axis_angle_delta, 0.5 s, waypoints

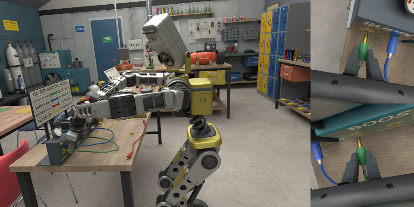R 552 97 65, 38 14 -92, -2 -99 -16, 15. L 555 251 65, 37 -13 -92, -2 -99 14, 15. Base. Camera 74 1134 520, 8 -96 -27, -100 -7 -7

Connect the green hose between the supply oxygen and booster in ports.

right position: 2.3 0.0 0.0; rotation: 0.22 0.97 0.08 0.4; gripper: 0.0
left position: 2.2 0.0 0.0; gripper: 0.0
base: 0.0 0.0 0.0
